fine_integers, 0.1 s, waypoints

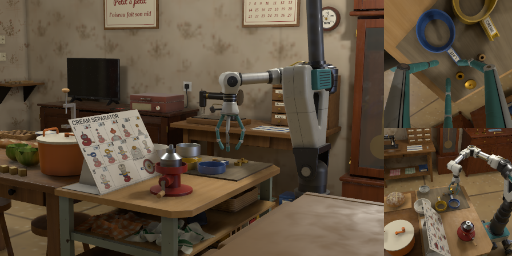R 479 -269 101, 0 1 -100, 37 -93 -1, 57, tips 0 -35 199, 30 18 200, -30 18 199. Base. Camera -628 1770 526, 53 -83 -14, -84 -54 1
47891,-26926,10084,-30794,-5951,-2,5725,0,-3472,19919,3014,1800,19952,-3028,1806,19944,0,0,0

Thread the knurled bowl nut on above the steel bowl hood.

47766,-34293,6877,-30617,-6764,2,5709,0,-3405,19925,3027,1796,19945,-3041,1803,19938,1,8,-2
